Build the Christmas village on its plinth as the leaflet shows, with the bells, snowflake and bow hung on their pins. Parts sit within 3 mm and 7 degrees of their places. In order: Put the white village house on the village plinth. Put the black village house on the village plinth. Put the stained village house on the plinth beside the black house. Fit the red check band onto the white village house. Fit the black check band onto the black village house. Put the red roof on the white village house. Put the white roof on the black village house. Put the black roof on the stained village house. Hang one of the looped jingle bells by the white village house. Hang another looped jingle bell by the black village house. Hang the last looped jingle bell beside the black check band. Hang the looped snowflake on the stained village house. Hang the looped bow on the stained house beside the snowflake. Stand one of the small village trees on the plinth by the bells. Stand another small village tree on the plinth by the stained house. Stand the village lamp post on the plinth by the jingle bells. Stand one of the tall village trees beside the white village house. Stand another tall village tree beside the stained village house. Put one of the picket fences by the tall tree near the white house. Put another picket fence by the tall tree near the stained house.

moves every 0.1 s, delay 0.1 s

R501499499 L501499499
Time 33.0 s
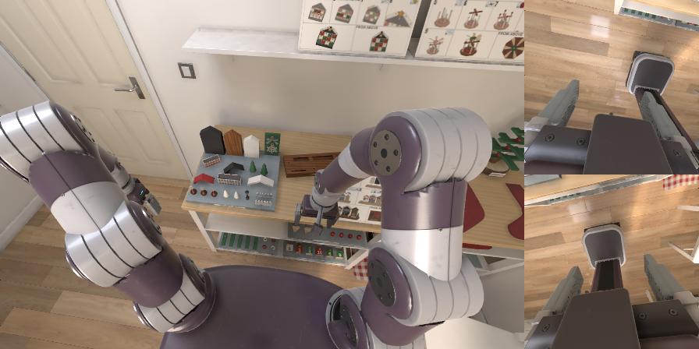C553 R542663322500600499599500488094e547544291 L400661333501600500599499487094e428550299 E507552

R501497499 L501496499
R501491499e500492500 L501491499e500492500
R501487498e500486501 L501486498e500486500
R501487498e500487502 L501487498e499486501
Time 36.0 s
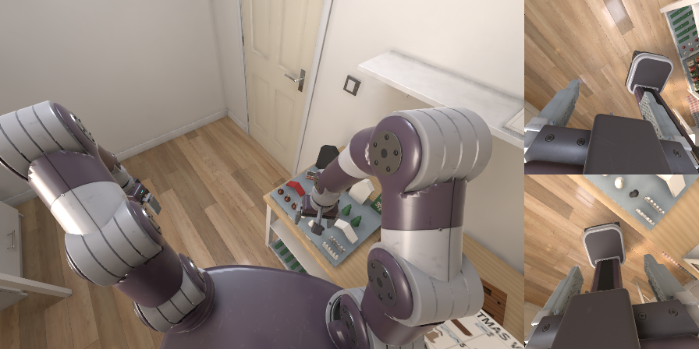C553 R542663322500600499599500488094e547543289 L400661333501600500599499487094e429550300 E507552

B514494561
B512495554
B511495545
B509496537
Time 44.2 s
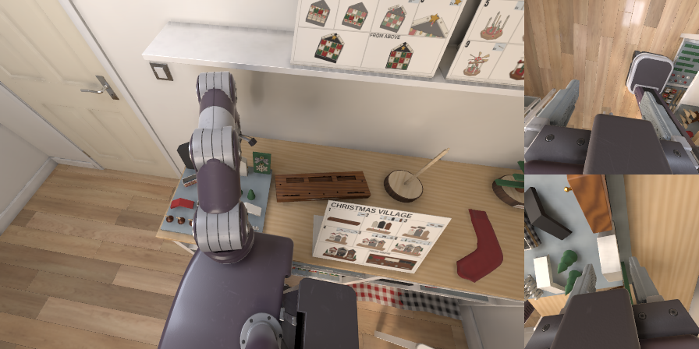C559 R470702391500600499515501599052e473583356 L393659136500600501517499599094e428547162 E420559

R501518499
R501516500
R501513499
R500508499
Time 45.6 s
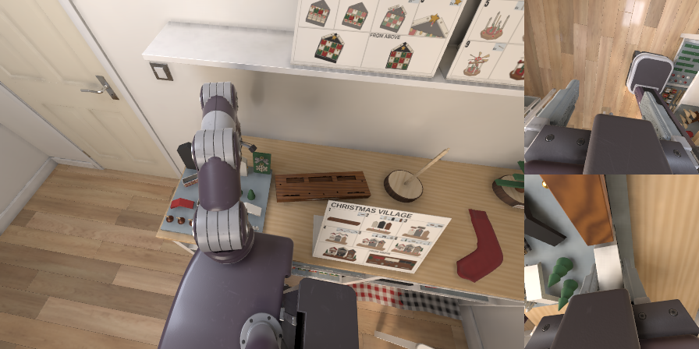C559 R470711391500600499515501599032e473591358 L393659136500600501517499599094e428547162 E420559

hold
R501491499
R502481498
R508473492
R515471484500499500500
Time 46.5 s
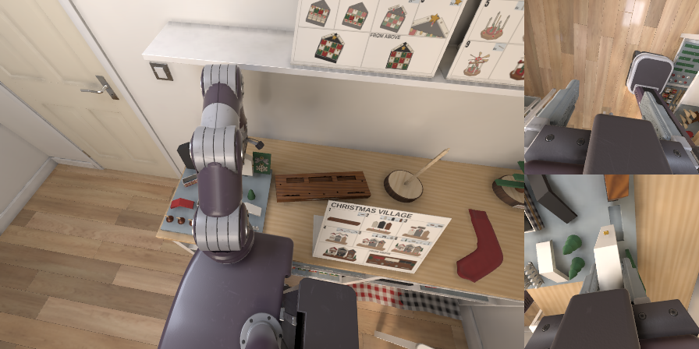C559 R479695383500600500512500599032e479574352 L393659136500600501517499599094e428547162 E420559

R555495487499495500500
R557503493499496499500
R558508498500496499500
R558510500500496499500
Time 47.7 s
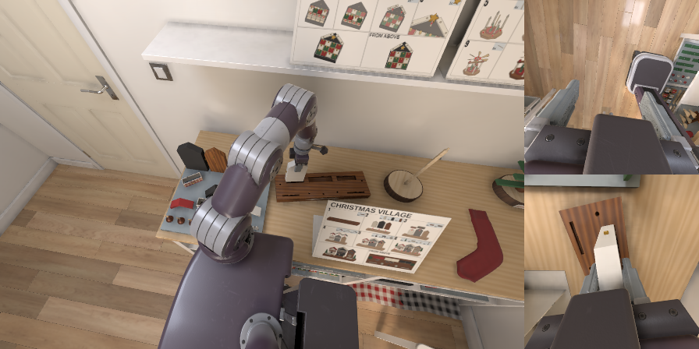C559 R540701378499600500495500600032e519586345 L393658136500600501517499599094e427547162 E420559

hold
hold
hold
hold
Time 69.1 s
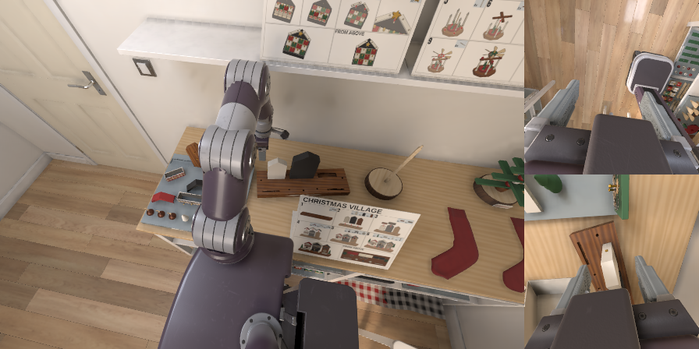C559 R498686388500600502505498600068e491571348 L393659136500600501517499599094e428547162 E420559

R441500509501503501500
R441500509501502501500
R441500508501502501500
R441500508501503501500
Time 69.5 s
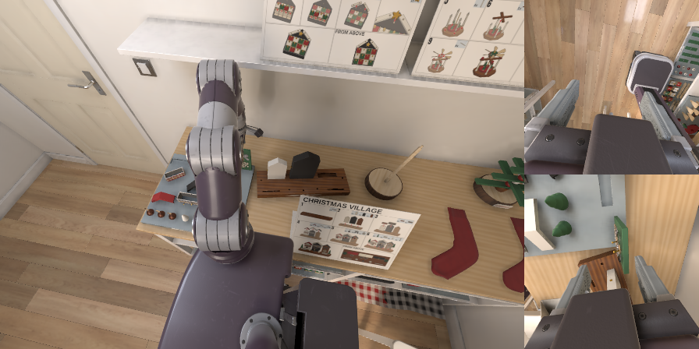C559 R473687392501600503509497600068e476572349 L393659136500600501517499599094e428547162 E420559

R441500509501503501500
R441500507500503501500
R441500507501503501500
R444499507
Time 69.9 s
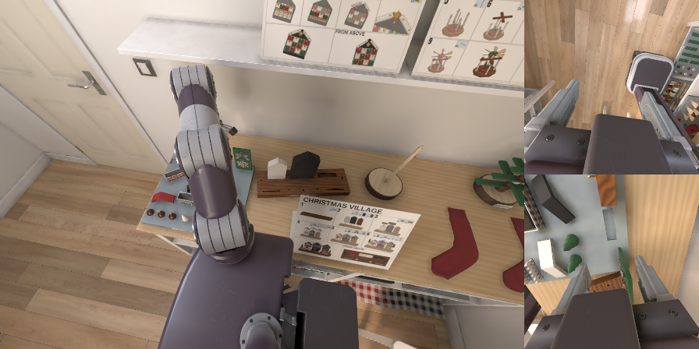C559 R449687395501600503513496599068e461576350 L393659136500600501517499599094e428547162 E420559

R449500506501502501500
R461503505501502501500
R474506505
R487505503
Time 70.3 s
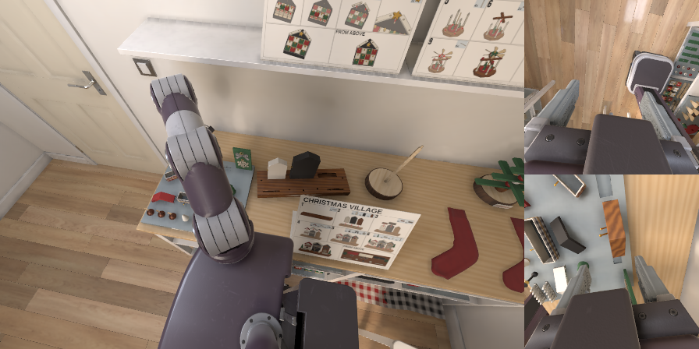C559 R429688397501600505516495599068e449582349 L393659136500600501517499599094e428547162 E420559

hold
hold
hold
hold
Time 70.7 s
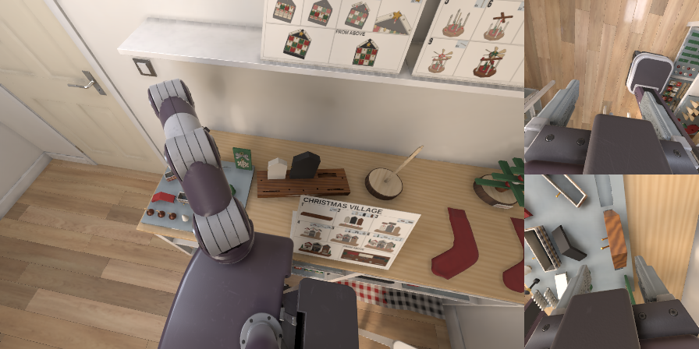C559 R425689398501600505516495599068e447584349 L393659136500600501517499599094e428547162 E420559

hold
R502499500
hold
hold
hold
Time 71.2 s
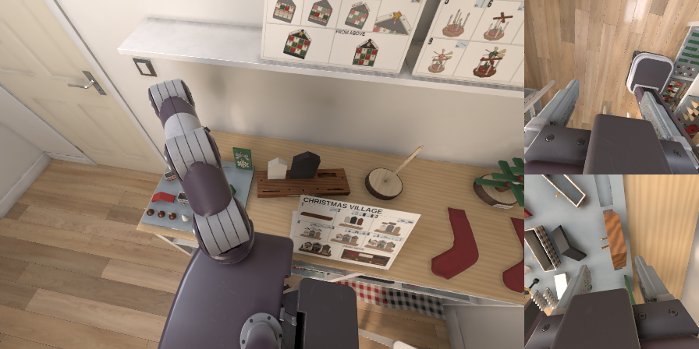C559 R425689398501600505516495599068e448584349 L393659136500600501517499599094e428547162 E420559

R502506502500501500500
R503513505
R503517504
R502518502
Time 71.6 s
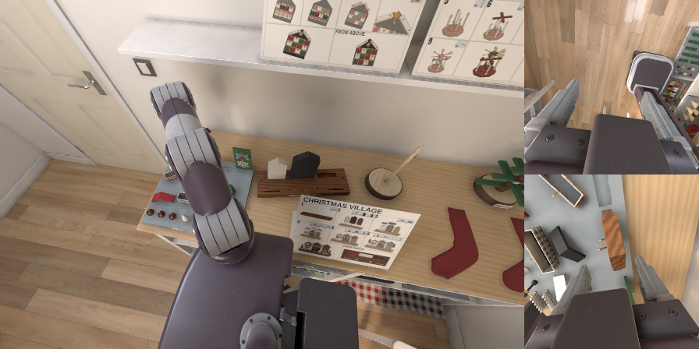C559 R426692399501600505517495598068e448587351 L393659136500600501517499599094e428547162 E420559

R501519500
R501518499
R501516499
R501513499
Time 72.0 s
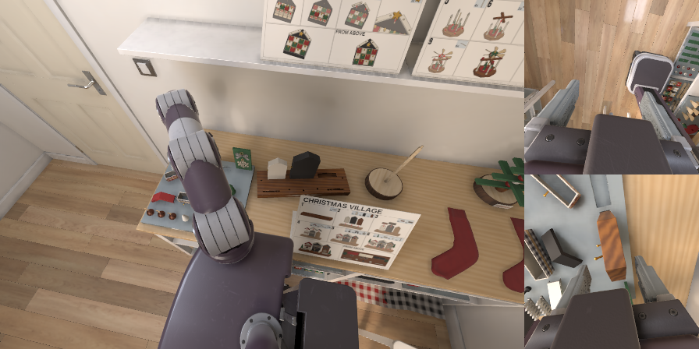C559 R426700400501600505517495598068e447594352 L393659136500600501517499599094e428547162 E420559

R501507499
R501502499500500500500
hold
R501499499500500500460
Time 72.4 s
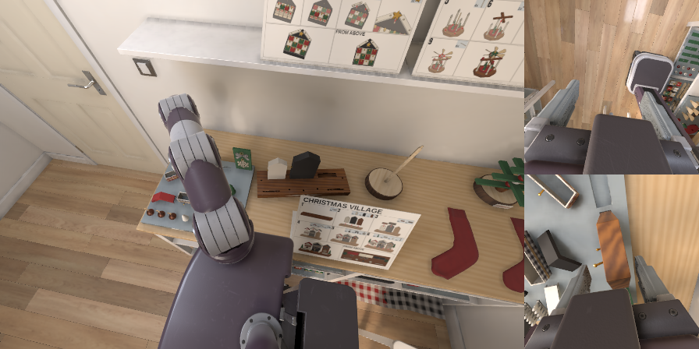C559 R426704400501600505517495598068e447597352 L393659136500600501517499599094e428547162 E420559

R501499499500500500460
R501499499500500500470
hold
hold
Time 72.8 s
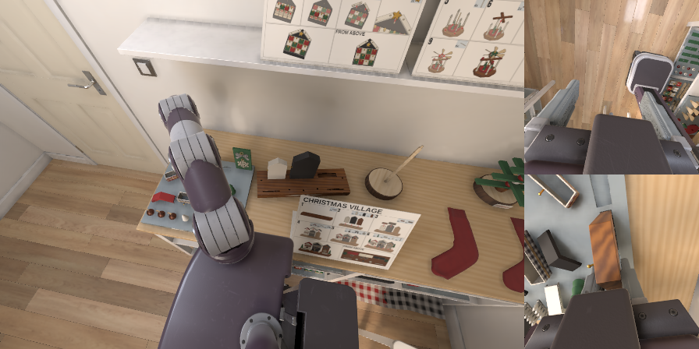C559 R426704400501600504517495598028e447597353 L393659136500600501517499599094e428547162 E420559

R501499500500500500494
hold
hold
hold
R500490499501500500500
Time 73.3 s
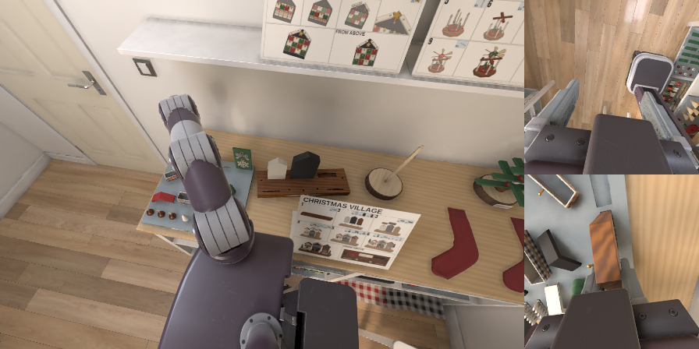C559 R426704400501600504517496598028e447597353 L393659136500600501517499599094e428547162 E420559

R501482497
R509481494
R520485489500498500500
R533487484499497500500
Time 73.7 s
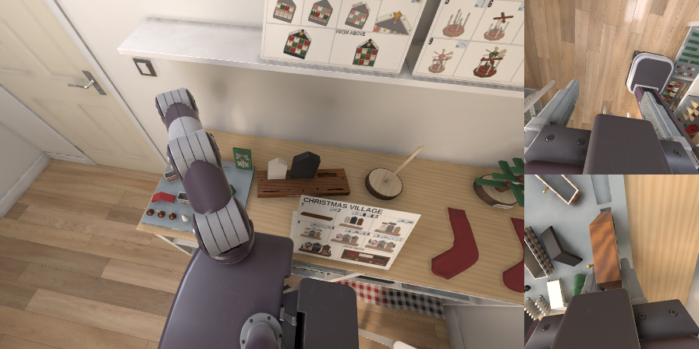C559 R429699398501600505517495598028e448592351 L393659136500600501517499599094e428547162 E420559

R542486480499496500500
R549486478499495500500
R552485478498495500500
R553485478498496499500
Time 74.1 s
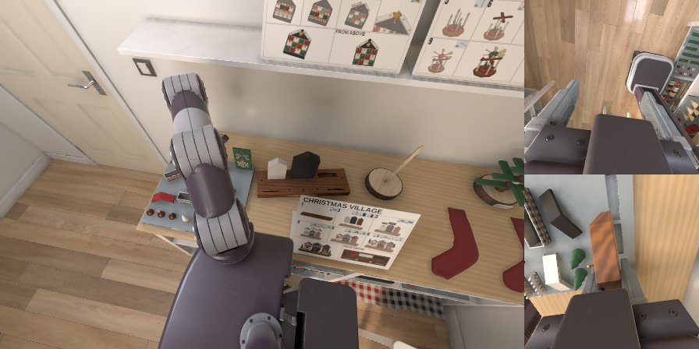C559 R446694391500600505510495599028e457580350 L393659136500600501517499599094e428547162 E420559

R553485479498496499500
R554485480499496499500
R554485481499496500500
R554485481499497500500
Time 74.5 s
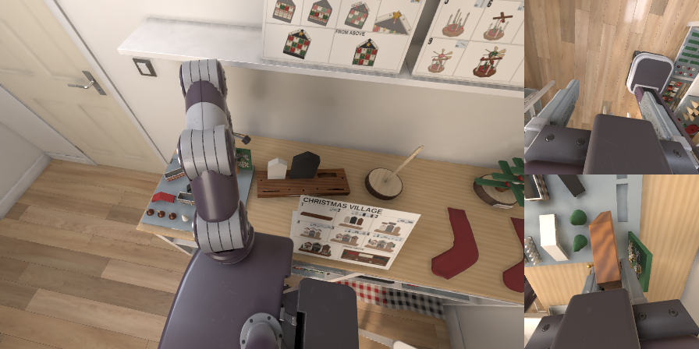C559 R467688383500600503504497600028e470570347 L393659136500600501517499599094e428547162 E420559

R554485482499497499500
R553485484499497499500
R550486485
R542489488499498499500
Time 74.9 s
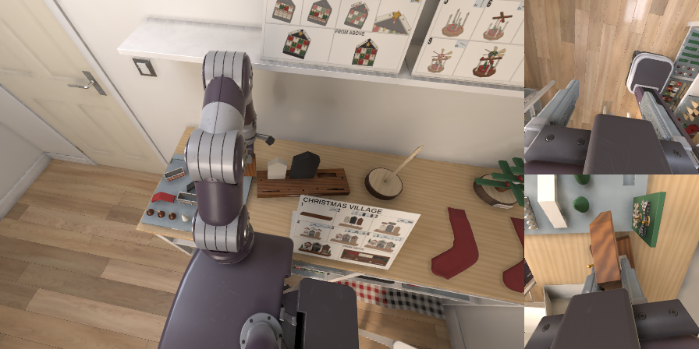C559 R489682376499600502500498600028e484563342 L393659136500600501517499599094e428547162 E420559

R531492491
R517495495
hold
hold
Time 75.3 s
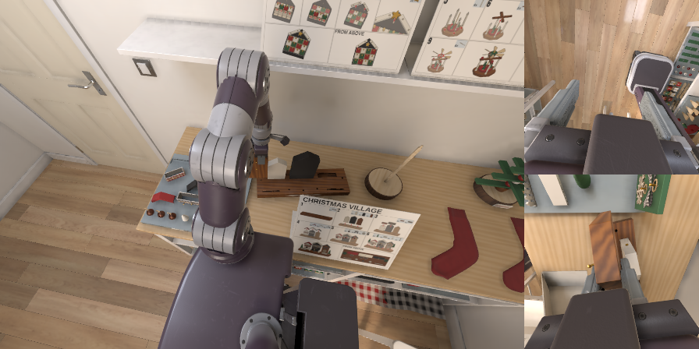C559 R499679373500600501499499600028e491561339 L393659136500600501517499599094e428547162 E420559

hold
hold
hold
B497500500
B490500500
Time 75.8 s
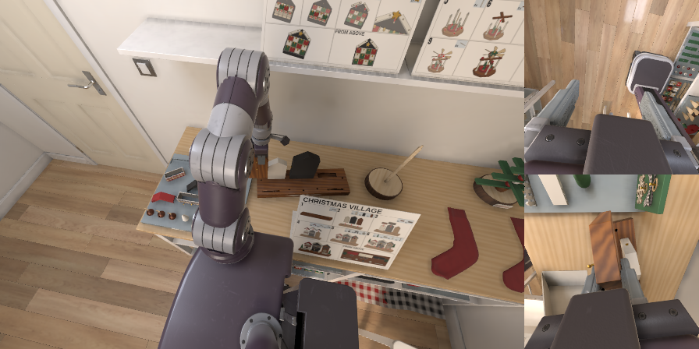C559 R499679373500600501499499600028e492561339 L393659136500600501517499599094e428547162 E420559

B479500499
R503498499500500501500 B467500499
B456500499
B447500499
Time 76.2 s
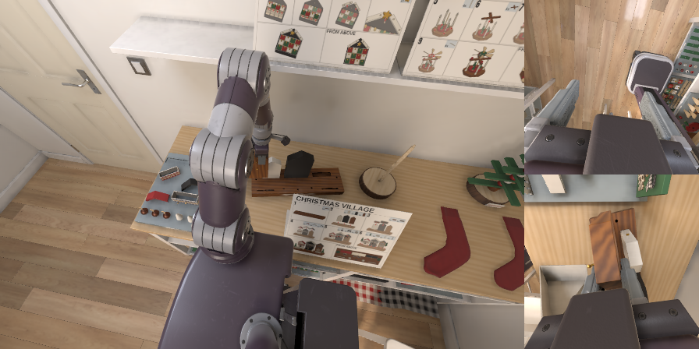C559 R501679373501600501499499600028e492561339 L394659136501600501517499598094e428547162 E420559

R503499499 B440500498
B435501498
B433501498
B432500498
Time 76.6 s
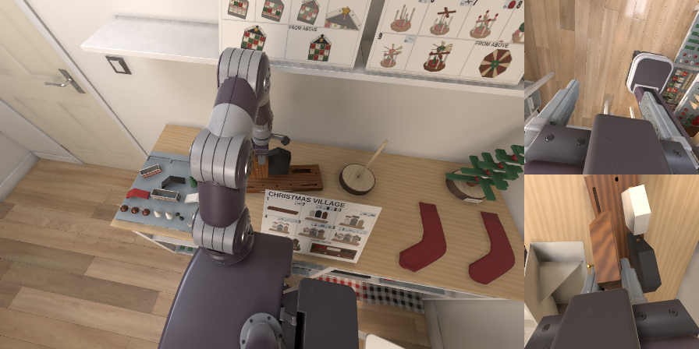C559 R500679373500600501499499600028e489561339 L393659136500600501517499599094e425547162 E420559

B433500498
B436500499
B441500499
B449500499
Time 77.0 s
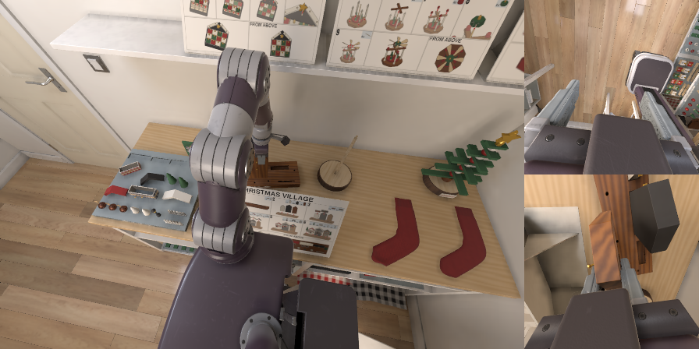C559 R499679373500600501499499600028e491561339 L392658136500600501517499599094e427547162 E420559

B458500499
B469500499
B480500499
B491500499
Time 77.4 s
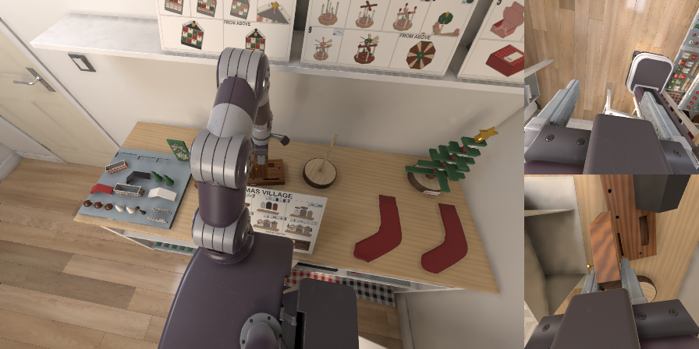C559 R498679373500600501499499600028e489561339 L392658136500600501517499599094e425547162 E420559

hold
hold
hold
hold
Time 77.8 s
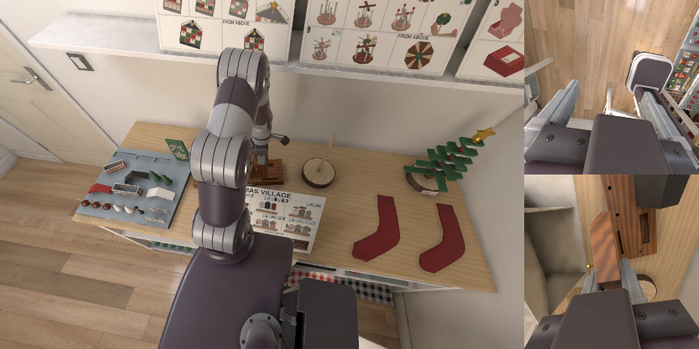C559 R500679373500600501499499600028e492561339 L393659136500600501517499599094e428547162 E420559

hold
hold
hold
hold
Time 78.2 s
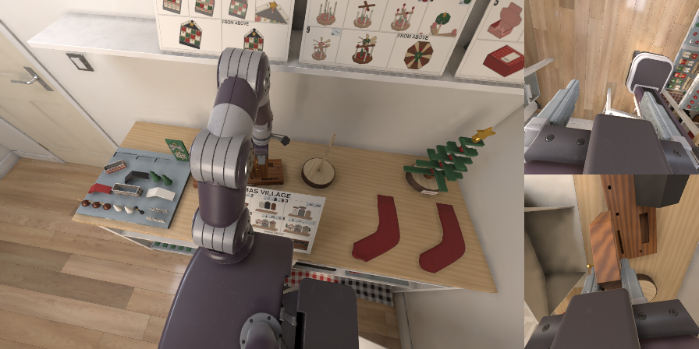C559 R499679373500600501499499600028e492561339 L393659136500600501517499599094e427547162 E420559

R503506512
R508513525500499500500
R512519536500498500500
R513521542500498500500
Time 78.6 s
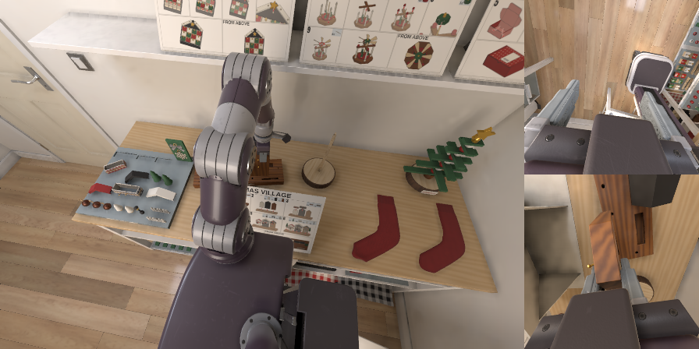C559 R502683380500600500498500600028e493565343 L393659136500600501517499599094e428547162 E420559

R512522543500498500500
R510521541
R507518533
R505515523502499500500
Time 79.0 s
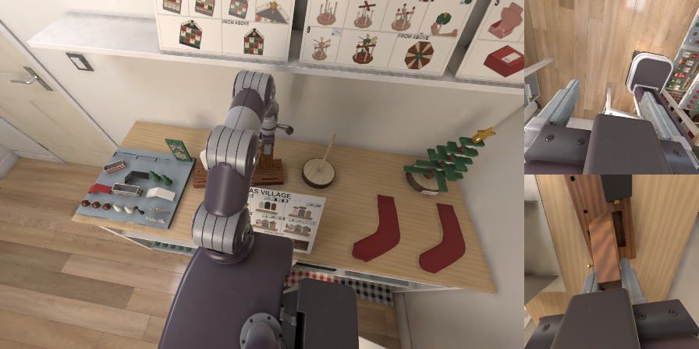C559 R506693396500600499496501600028e496580352 L393658136500600501517499599094e428547161 E420559

R503508512
hold
hold
hold
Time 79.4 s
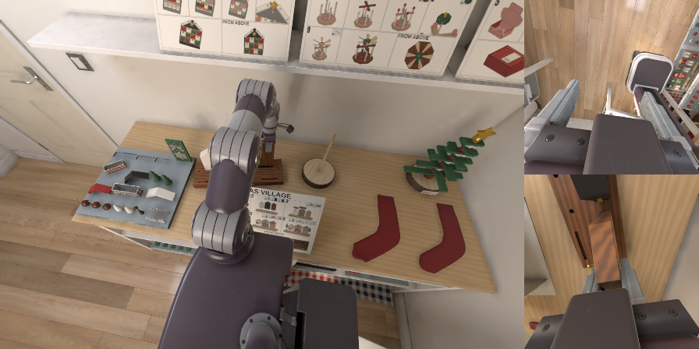C559 R507696401500600500495500600028e496587355 L393658136500600501517499599094e428547161 E420559

hold
hold
R499498499
hold
R499498499
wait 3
R500500499
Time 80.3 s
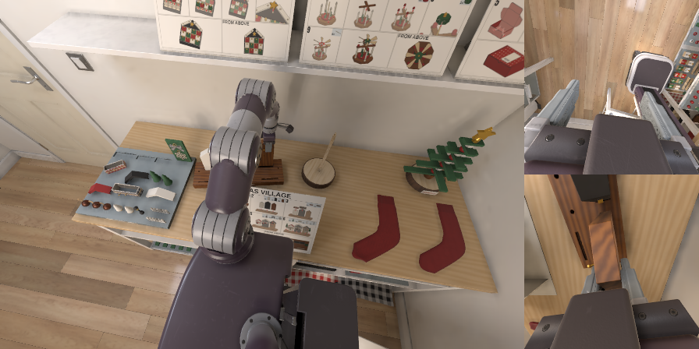C559 R507696401500600500495500600028e496587355 L393659136500600501517499599094e428547162 E420559

R501502499499500500500
R502503499
R502503499
R501503499
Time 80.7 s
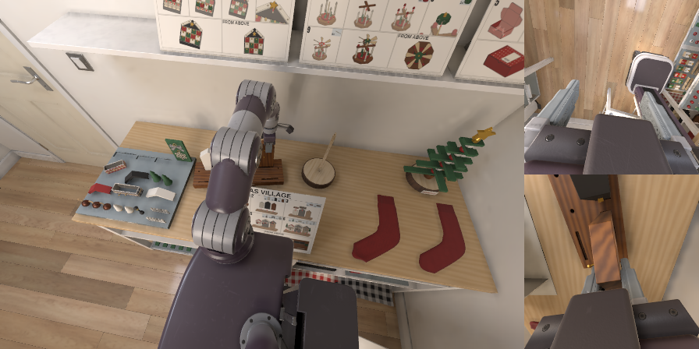C559 R507697401500600499495501600028e496588355 L393659136500600501517499599094e428547162 E420559

R500503499
R500503499
R500504499
R500504499
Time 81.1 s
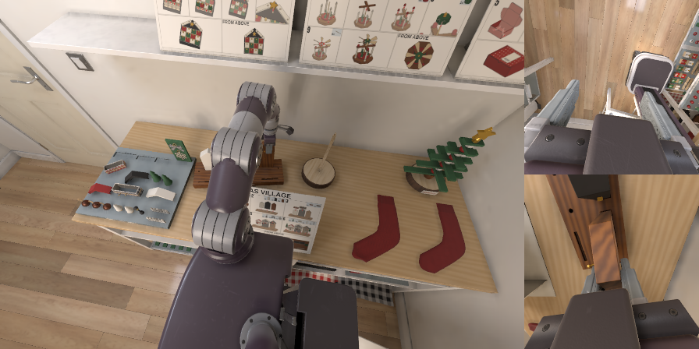C559 R507699401500600499495500600028e497590356 L393659136500600501517499599094e428547162 E420559

R500504499
R500504499
R500503499
R500502499
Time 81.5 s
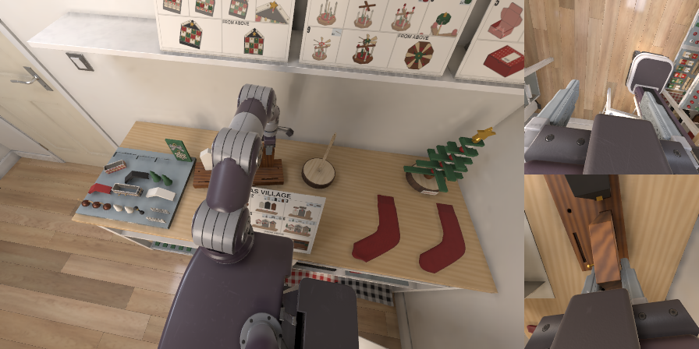C559 R507702401500600499495501600028e497592356 L393659136500600501517499599094e428547162 E420559

hold
hold
R500499499
hold
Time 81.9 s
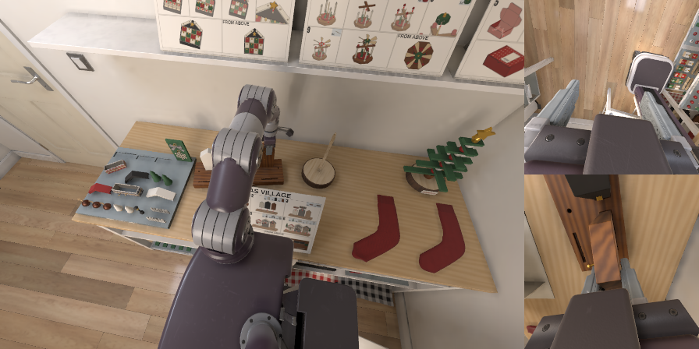C559 R507702402500600500495500600028e497592357 L393659136500600501517499599094e428547162 E420559

hold
hold
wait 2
R499499499500500500516
hold
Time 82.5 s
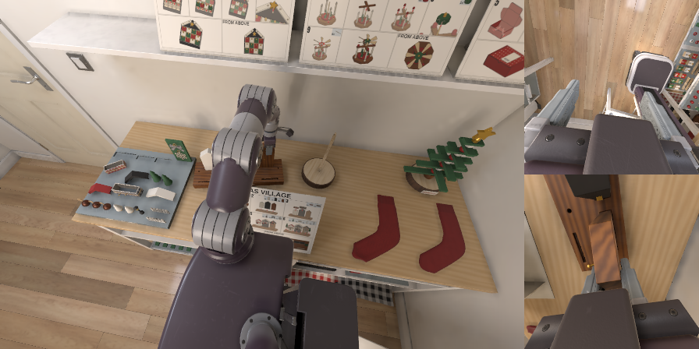C559 R507702401500600500495500600028e497592356 L393659136500600501517499599094e428547162 E420559

R500499499
hold
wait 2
R500490499
R500481499
